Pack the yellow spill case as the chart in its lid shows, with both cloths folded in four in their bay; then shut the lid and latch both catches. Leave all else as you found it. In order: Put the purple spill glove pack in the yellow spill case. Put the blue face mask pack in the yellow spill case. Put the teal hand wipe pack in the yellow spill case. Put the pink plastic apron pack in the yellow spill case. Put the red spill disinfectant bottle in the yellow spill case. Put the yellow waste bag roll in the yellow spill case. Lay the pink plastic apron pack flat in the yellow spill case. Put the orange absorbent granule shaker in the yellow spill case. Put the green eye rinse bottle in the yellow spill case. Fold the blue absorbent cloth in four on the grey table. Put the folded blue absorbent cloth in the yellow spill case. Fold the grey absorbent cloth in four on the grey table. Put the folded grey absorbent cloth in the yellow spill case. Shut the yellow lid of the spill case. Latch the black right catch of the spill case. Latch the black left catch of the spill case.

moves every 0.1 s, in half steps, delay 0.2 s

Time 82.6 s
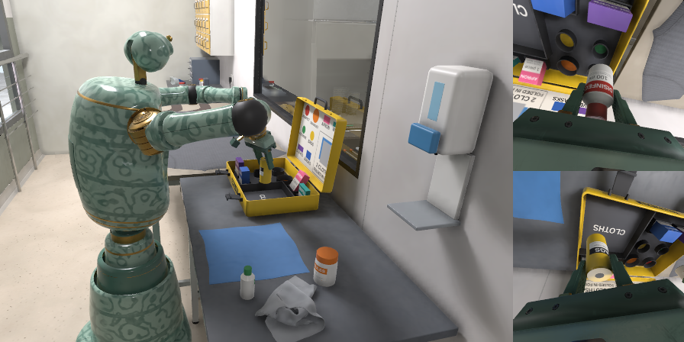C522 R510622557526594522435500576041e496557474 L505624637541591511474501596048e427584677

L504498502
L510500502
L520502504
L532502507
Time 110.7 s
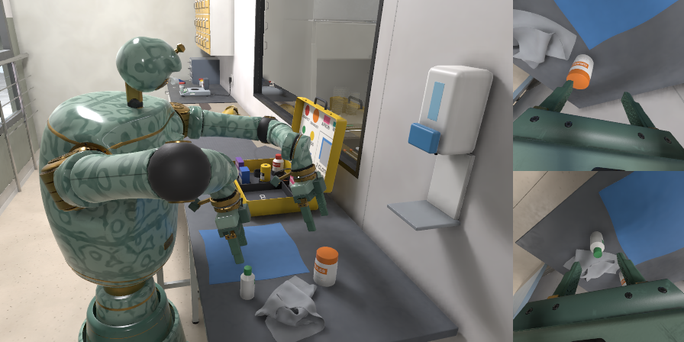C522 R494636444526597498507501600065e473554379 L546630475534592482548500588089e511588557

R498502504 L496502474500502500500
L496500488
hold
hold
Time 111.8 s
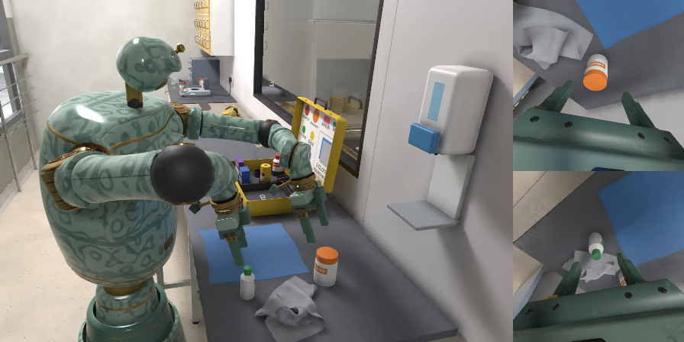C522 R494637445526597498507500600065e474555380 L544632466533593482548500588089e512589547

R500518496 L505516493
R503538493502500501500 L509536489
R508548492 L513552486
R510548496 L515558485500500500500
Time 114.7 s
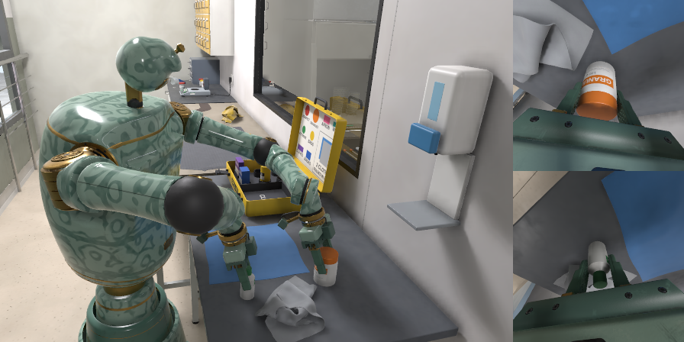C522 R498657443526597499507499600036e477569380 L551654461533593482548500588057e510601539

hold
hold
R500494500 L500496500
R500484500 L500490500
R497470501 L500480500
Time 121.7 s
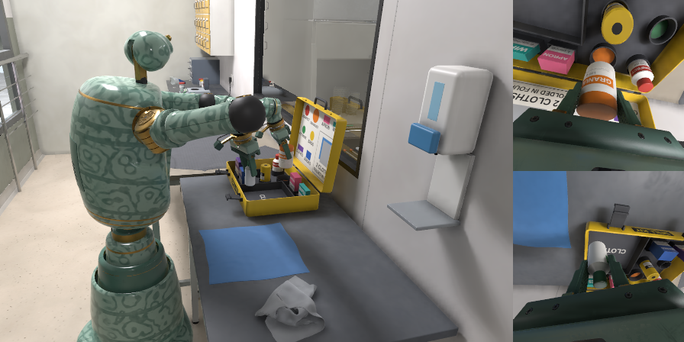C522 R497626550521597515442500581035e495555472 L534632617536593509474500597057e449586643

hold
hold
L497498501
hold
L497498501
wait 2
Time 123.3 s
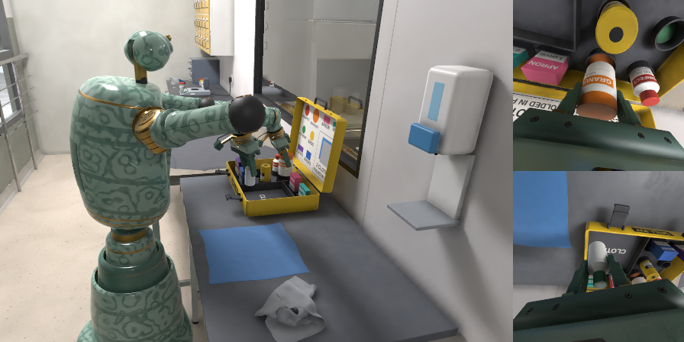C522 R497626550521597515442500581035e495555472 L534642618536593509474500597057e448592643

hold
hold
L497498501
hold
L498500499
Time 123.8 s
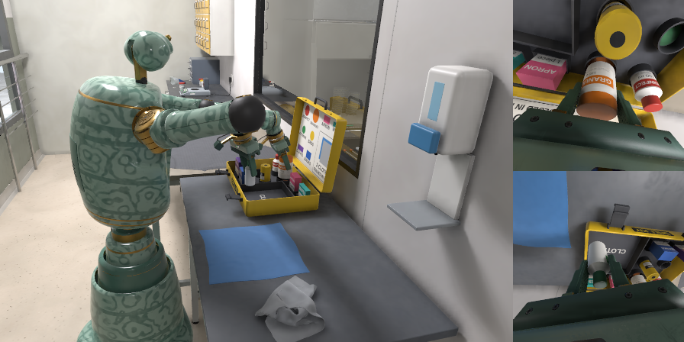C522 R497626550521597515442500581035e495555472 L534644618536593509474500597057e448593642

L499502497
L499504497
L498508499
L498512499
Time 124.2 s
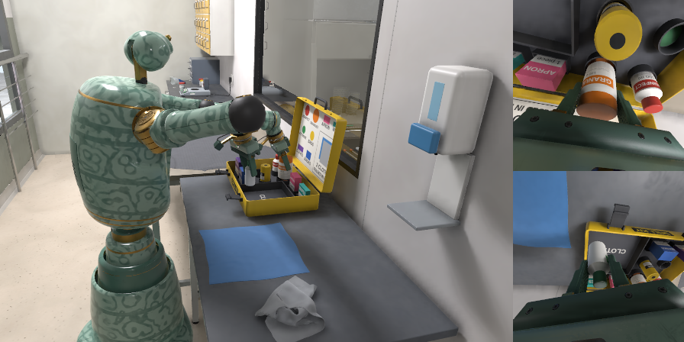C522 R497626550521597515442500581035e495555472 L534645618536593510474500596057e448593642

L498516499
L498518499
L498518499
L498516499
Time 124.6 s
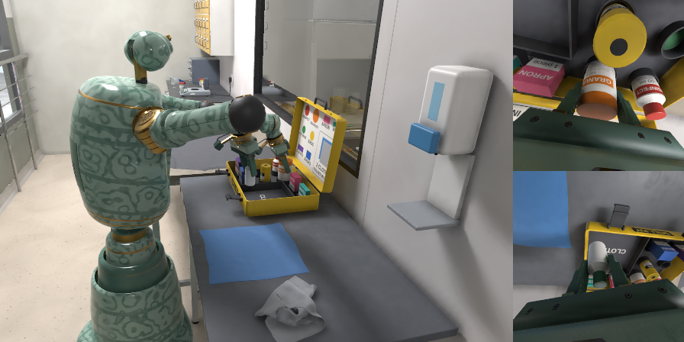C522 R497626550521597515442500581035e495555472 L534648618536593510474500596057e448595642

L498512499
L498506499
L498504499
hold
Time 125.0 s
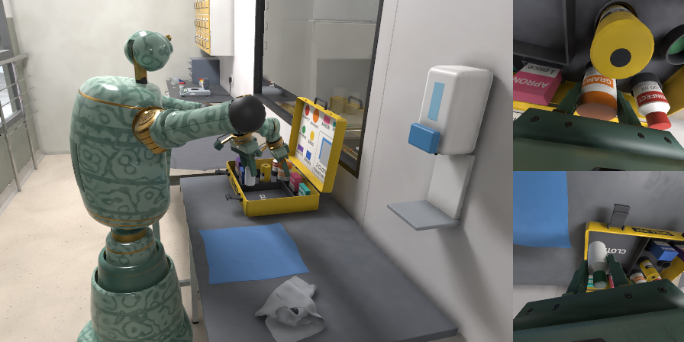C522 R497626550521597515442500581035e495555472 L534652618536593510474500596057e448597641

hold
L500504500502500501515
hold
L500502500500498500500
hold
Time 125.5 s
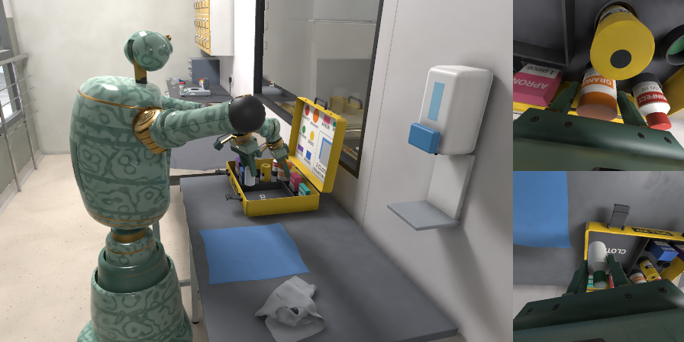C522 R497626550521597515442500581035e495555472 L534652618536593510474499596072e448597641

hold
L498498499
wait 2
L498496499
L496492498
L494484500
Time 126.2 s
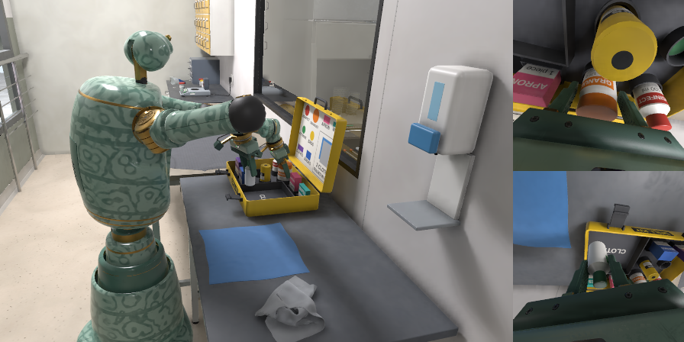C522 R497626550521597515442500581035e495555472 L534652618536593510473500596072e448597641

L492478499
L490470498
L488464497
L484460496
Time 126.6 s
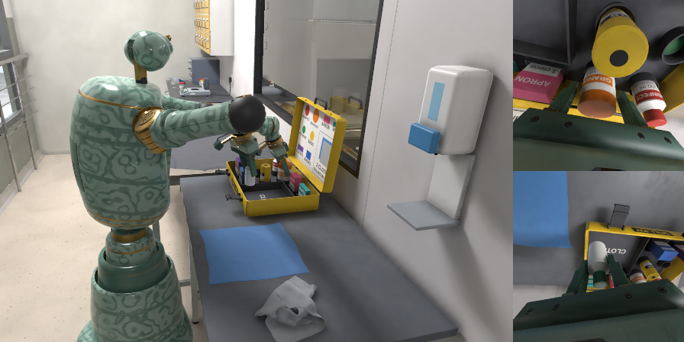C522 R497626550521597515442500581035e495555472 L533650618536593510473500596072e447596642

L484458497
L484456497
L483458495e497472516
L478462500499502502500
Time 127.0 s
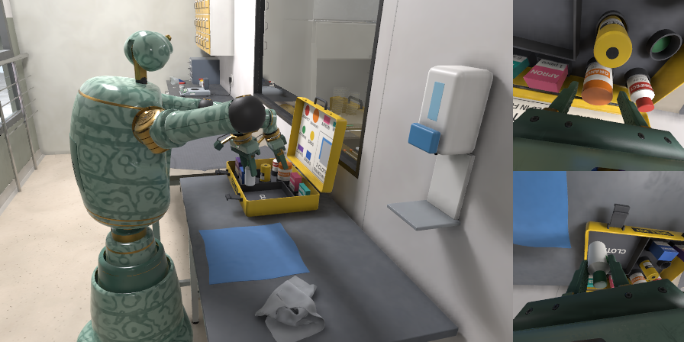C522 R497626550521597515442500581035e495555472 L530641617536593510473500596072e447593646

L472466505499504502497
R499498502 L461478516498508504500
R499498508 L451488523500510506497
R500498530 L447494528500512506500
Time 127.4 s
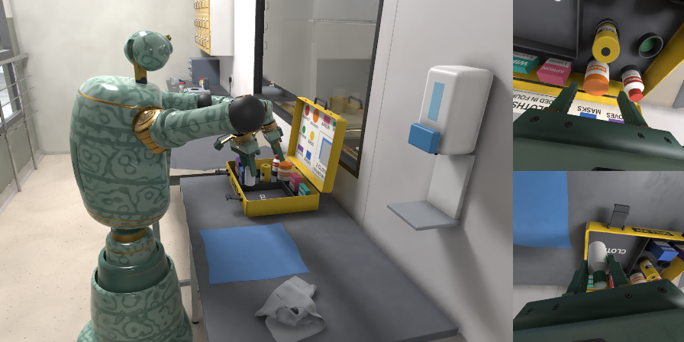C522 R497626550521597515442500581035e495555472 L526634617536593510474500597072e445588651

R504498554 L445494529500514506500
R506498568 L444496531500514506500
R507498570 L444496531500512506497
R507498570 L443494528501512507500
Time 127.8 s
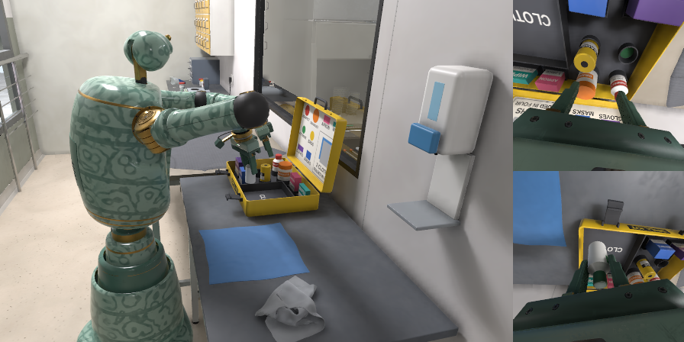C522 R497626555521597515442500581035e498553480 L515631621534594507482499598068e439587663

R507498572 L445494529501512507500
R507498572503498499500 L445494529500512506500
R507498572 L445494529500512506496
R507498570 L445494529500514506500
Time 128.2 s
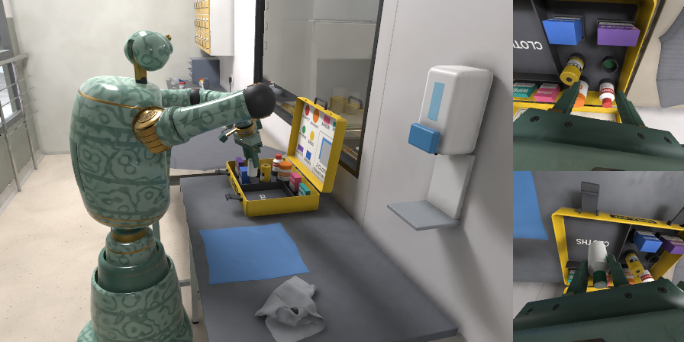C522 R499626570520597515442500581035e502551497 L503630628531595504492498600065e430587673

R507498572 L445494529500514506500
R507498570 L445494529500512506500
R507498570500498500500 L442494530501512507497
R507498570 L443494528501512507500
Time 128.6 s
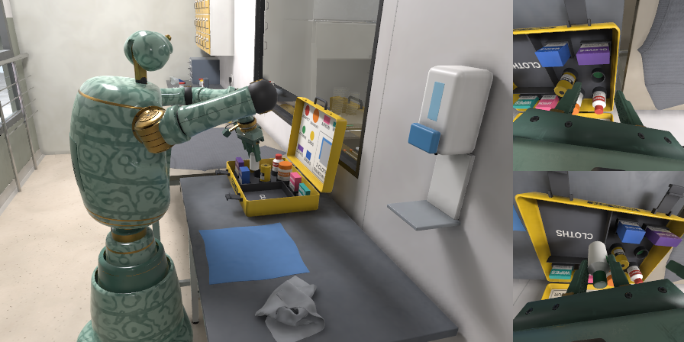C522 R500626586520597515441500581035e504551512 L491628634528596501501498600061e421586681

R507498572 L445494529500514506500
R507498572 L444494531500514506500
R507496570 L445494529500512506496
R507498570 L445492527500512506500
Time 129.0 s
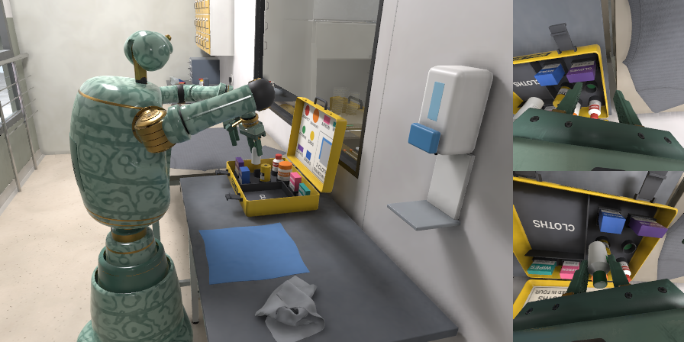C522 R502627604520597515440500580035e502553527 L478627641523597499512498599058e410585687

R509498571 L445492529500512506500
R508498573 L444492531500512506500
R508498568501498498500 L445494529501512507497
R509502562 L447494528501512507500
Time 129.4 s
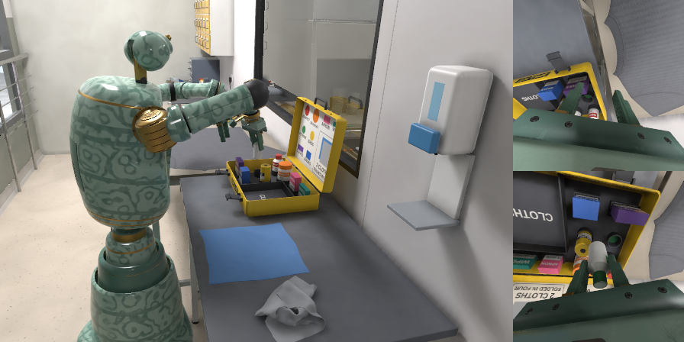C522 R503626620520597515440499580035e498556541 L466626647519598497522499598054e398583692

R507510551 L453494524500512504500
R505522530 L459494520500510504500
R502532510 L468496515500506504500
R503528499 L481496509499504502500
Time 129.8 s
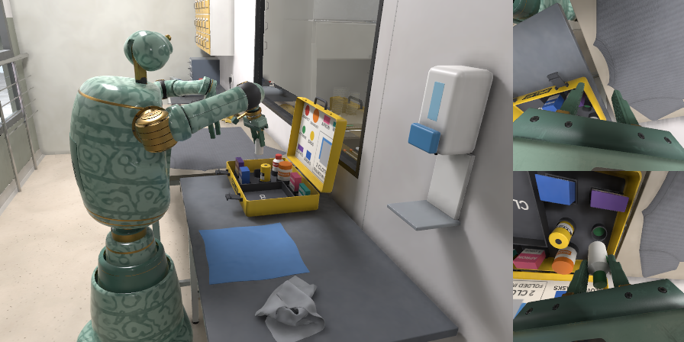C522 R504628634520597515440500580035e492560554 L454625653515599496531499595051e387582695

R502518496 L489498506499502502500
R501508498
hold
hold
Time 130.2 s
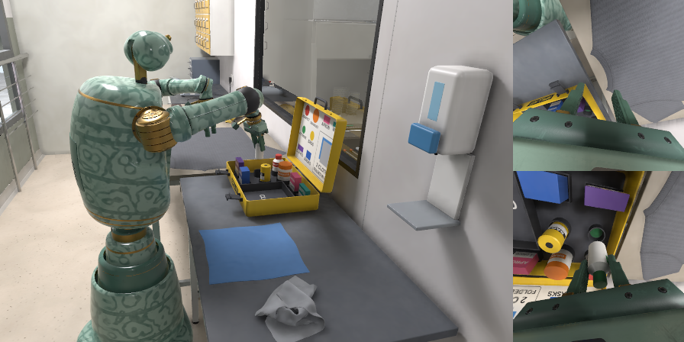C522 R505633635520597516440500580035e492564555 L450624656514599495534500594051e381581695

L498498499
hold
hold
R498498499
R497498501
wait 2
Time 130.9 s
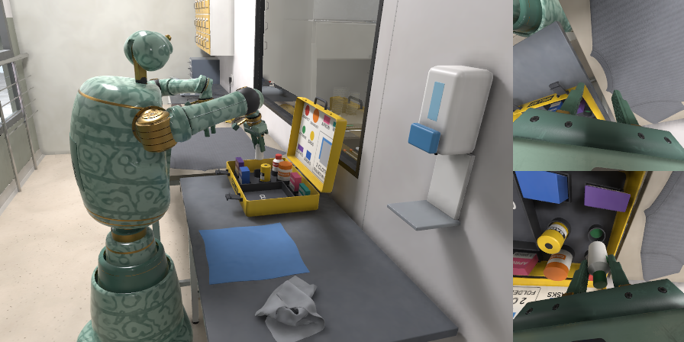C522 R505634635520597516440500580035e492564555 L449624656513599495534501594051e381581695

hold
R500504500
R502512501
R502522501
R502530501
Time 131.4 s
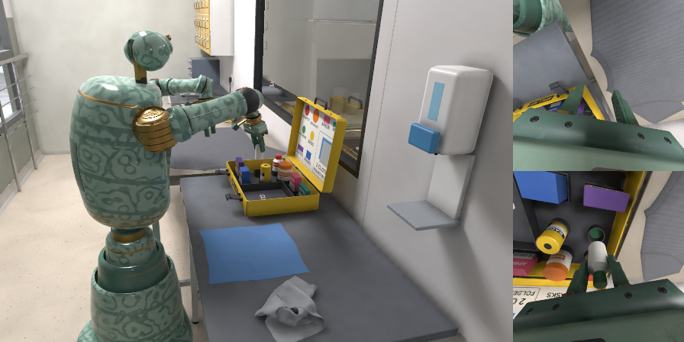C522 R505635635520597516440500580035e492564556 L449624656513599495534501594051e381581695

R502536501503498499500
R500536500
R499530497500500500500
R498524499
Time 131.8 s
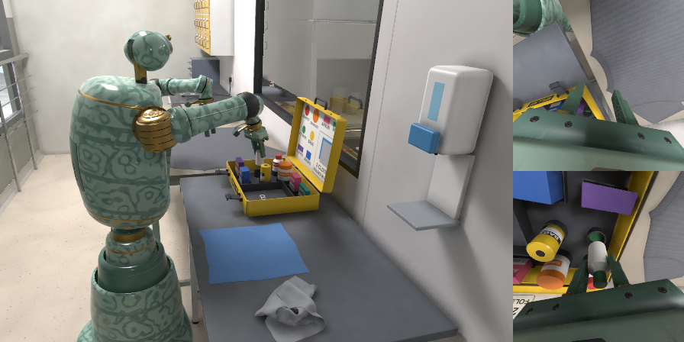C522 R505642636520597517439499579035e492568557 L449624656513599495534501594051e381581695

R498518499
R500510500
R500504500
hold
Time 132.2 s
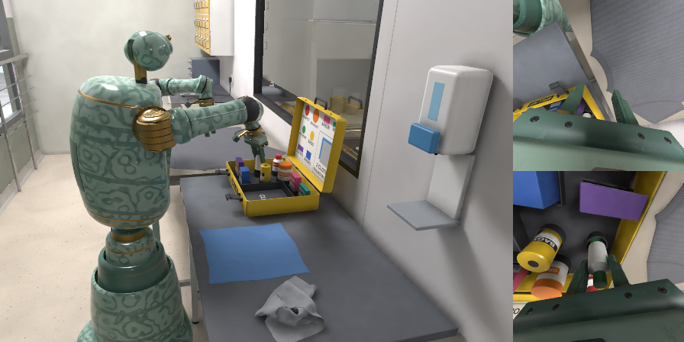C522 R505647635520597516439499580035e492572557 L449624656513599495534501594051e381581695

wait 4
R498500499
R498502499
R498508499
R500514500
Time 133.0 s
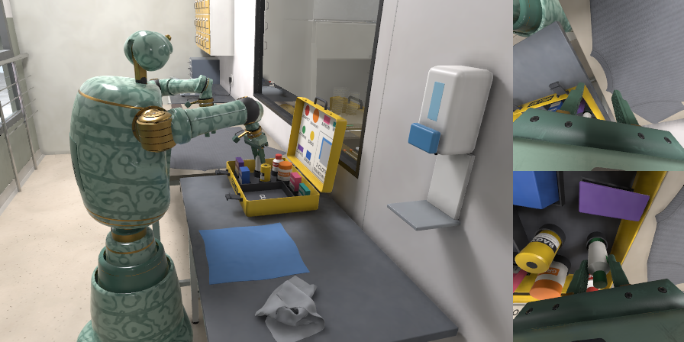C522 R505648636520597516439499580035e492573557 L449624656513599495534501594051e381581695

R500518500
R501520498
R501518498
R498516499
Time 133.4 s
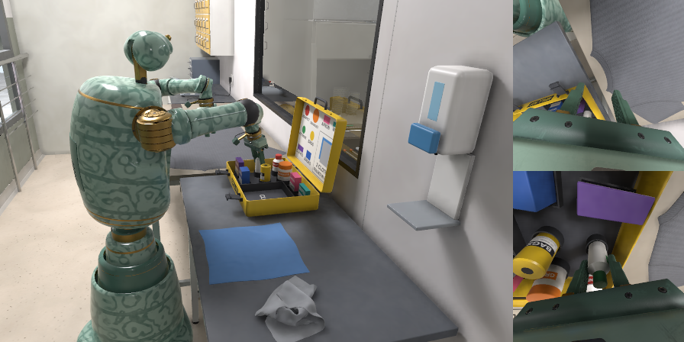C522 R505650636520597516439499579035e492575558 L449624656513599495534501594051e381581695

R498510499
R500506500
hold
hold
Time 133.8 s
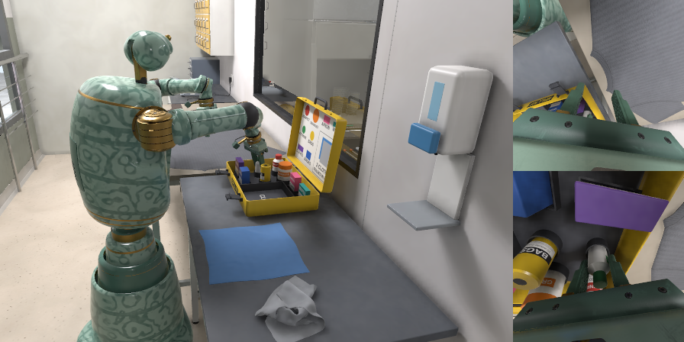C522 R505654636520597516439499579035e491577558 L449624656513599495534501594051e381581695

hold
hold
R498500499500500500514
hold
hold
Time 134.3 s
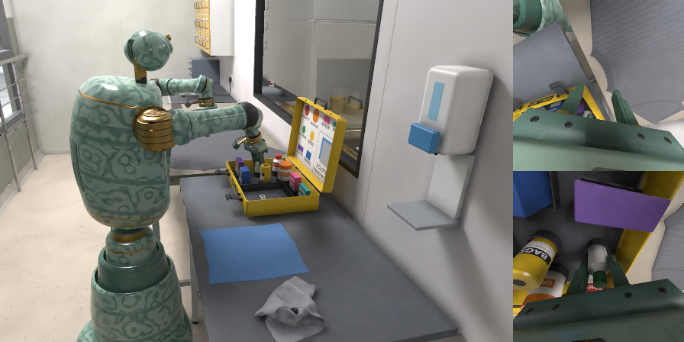C522 R505655636520597516439499579035e491577558 L449624656513599495534501594051e381581695

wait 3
R499492497
R497484497
R495470496
R493456495
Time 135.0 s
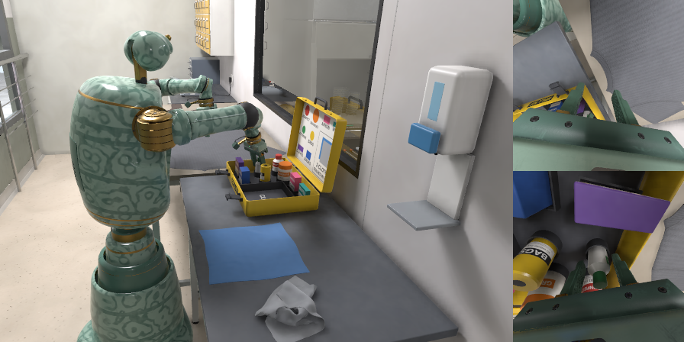C522 R505654636520597516439499579049e491577558 L449624656513599495534501594051e381581695

R490444492
R489436489
R489434489
R489436489
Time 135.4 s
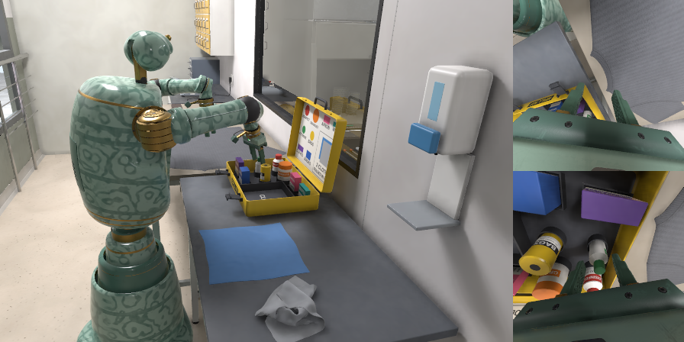C522 R504647635520597516439499579049e493570556 L449624656513599495534501594051e381581695

R490440487500502500500
R491450479501508503500
R492466466500516504500
R496482453500524504500
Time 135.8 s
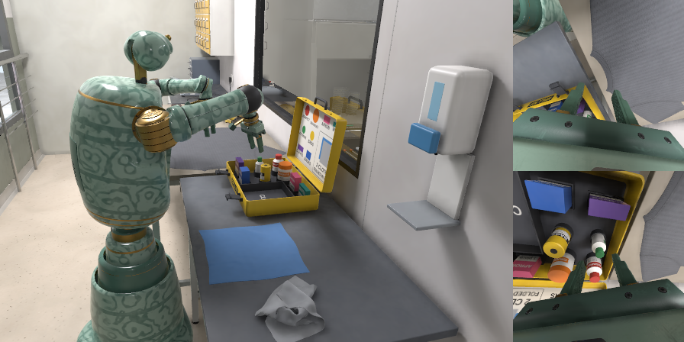C522 R502632632520596516440499580049e493561552 L449624656513599495534501594051e381581695

R497494445500530504500
R498498443500532506500
R499498441501532507500
R499498441501532507500
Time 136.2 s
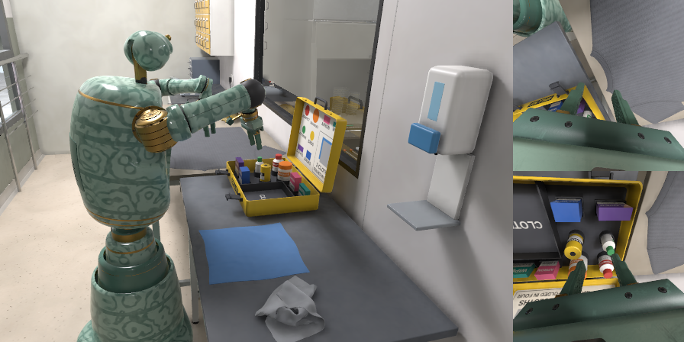C522 R501627623520597514454497589049e496556545 L449624656513599495534501594051e381581695

R497500440500534506500
R496500442500532504500
R496498442502532505500
R499498441501532507500 L500500496502502501500
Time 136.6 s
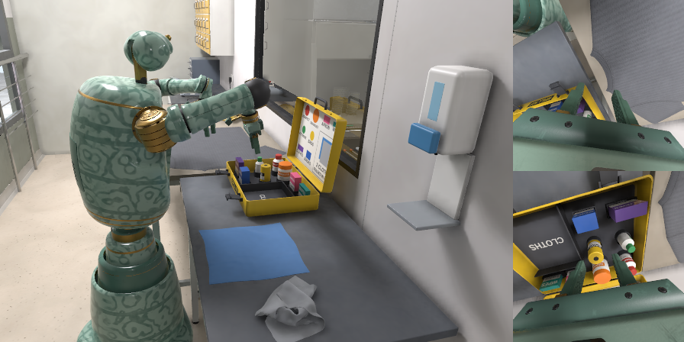C522 R501627610519598510478495597049e500554535 L449624656513599495534501594051e381581695

R499498441500532506500 L504500486502508501500
R496500442500532506500 L506500474502512501497
R496498442500532506500 L509500463502516501500
R497498440500532506497 L513500453503522503500
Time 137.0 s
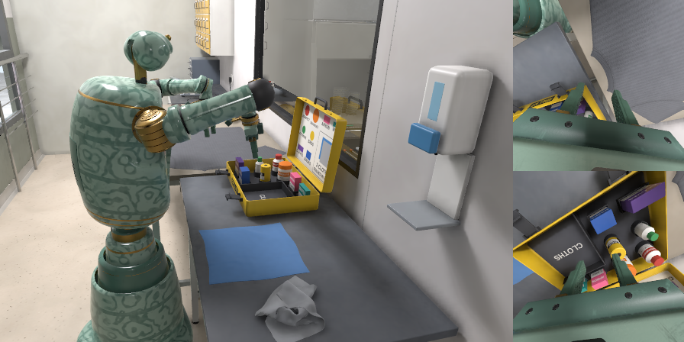C522 R500627597517598506502493600049e503553524 L450624655512599495536500593051e382581695

R499498441501532507500 L515500450503524503500
R499500441501534507500 L515500450503524503500
R496498442500534506500 L514500447503524503500e559506484
R496498442500532504500 L513500449503524503500
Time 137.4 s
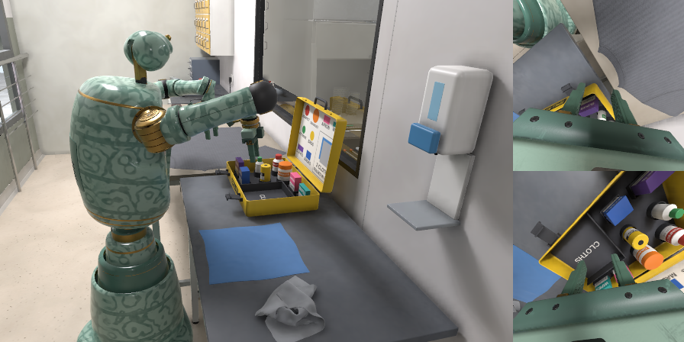C522 R500626584513599504526493596046e504553513 L452624646510599496550499587048e392581694

R496498442500532504500 L515502450503524503500
R496498442501532507500 L515500450503524503500
R496498442501532507500 L515500450503524503500
R496500442500532506500 L515500450503524503497
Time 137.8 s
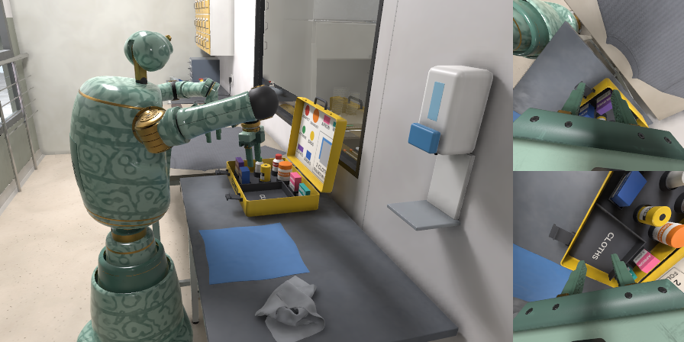C522 R500626572510599501550494586046e504554501 L456625635506600497565499576048e405582690

R496500442500532506500 L512502451501524503497
R496498442500532504500 L512502451502524501500
R496498442500532504500 L514500452504522502500
R497498445501532507500 L513500453503522503500e544504467
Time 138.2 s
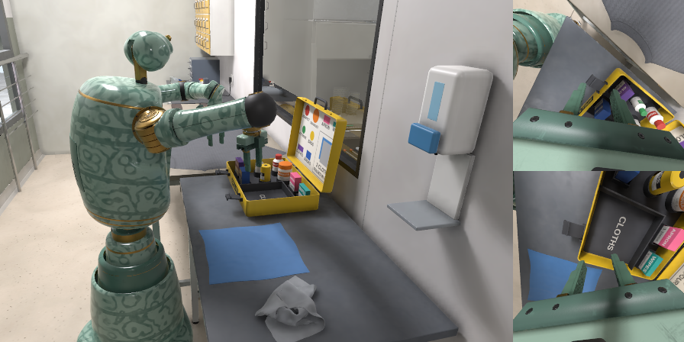C522 R499626559505600500570496572046e502556488 L459625624503600498578499563045e417581684

R498498449501528507500 L511500459501518503500
R496498457500524504500 L509500469502514501500
R497498471499518502500 L506500481502510501500
R499498482499510502500 L503500488500506500500
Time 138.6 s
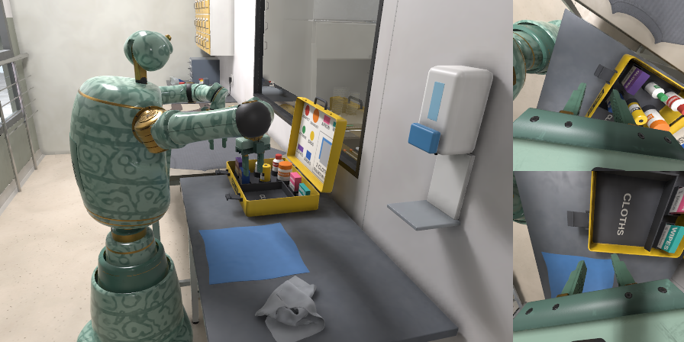C522 R499626547501600501585499553046e498559475 L462625614501600500587500550045e426581677

R499500493
hold
hold
hold
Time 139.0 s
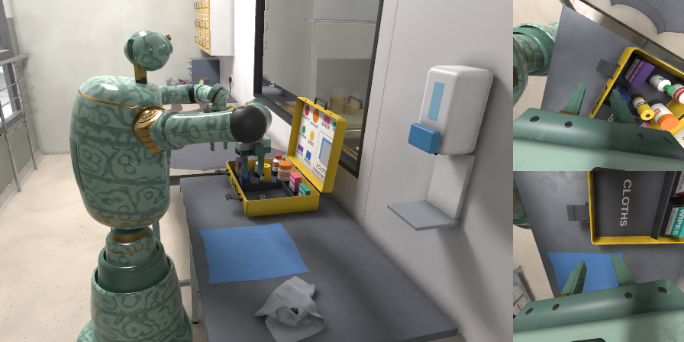C522 R498626543500600501589500546046e496560471 L463626611500600500589500545045e429581674

B500498499
B499492496
B497483491
B495474487
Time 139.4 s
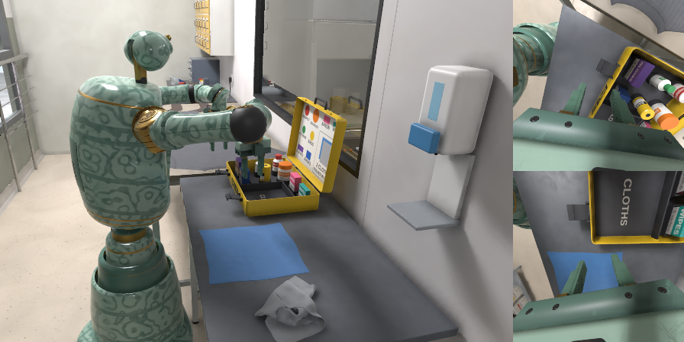C522 R498626543500600500589500546046e496560470 L463626611500600500589500545045e429581674

L500498494 B494466483
B493460479
B492456477
B491452475
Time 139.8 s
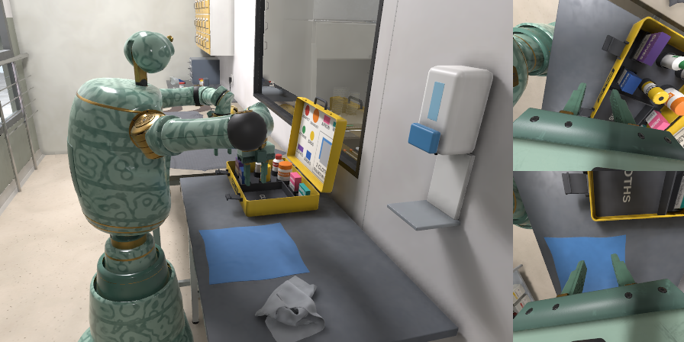C522 R501626525500600500591500542046e496560456 L469625595500600500591500541045e437581662

B490450474
B491451474
B492454476
R499498502 B492458478
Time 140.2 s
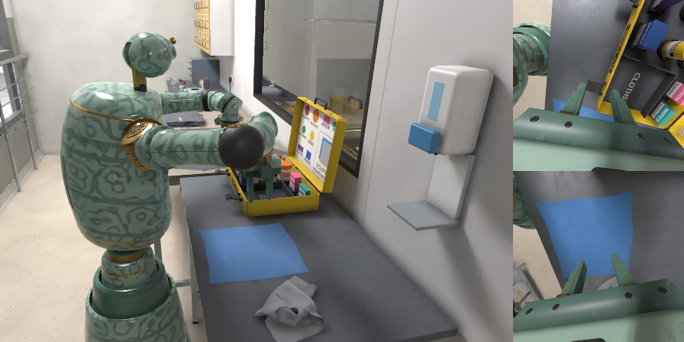C522 R505626495500600500594500535046e493560428 L478625567500600500594500534045e450581637

B493462481
B495470484
B496478489
B498487493
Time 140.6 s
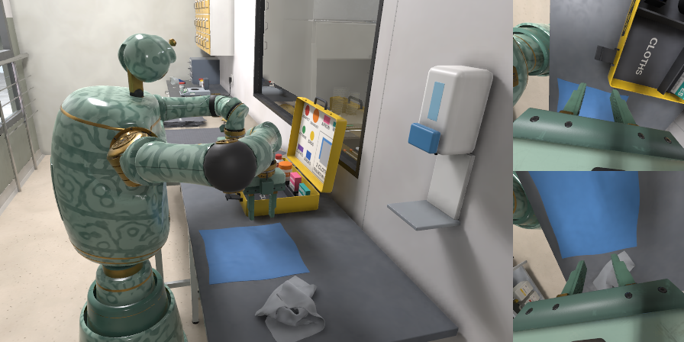C522 R505626470500600501596500529046e490560403 L483625544500600500596500528045e461581615

hold
hold
hold
hold
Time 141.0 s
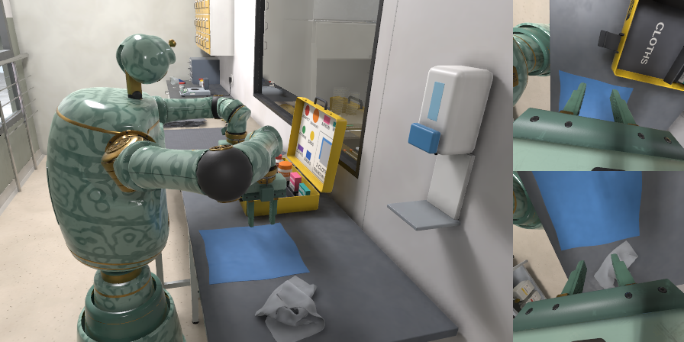C522 R505626464500600501596500527046e488560394 L485625538500600500596500526045e464581607

hold
hold
hold
R498504499 L500504496
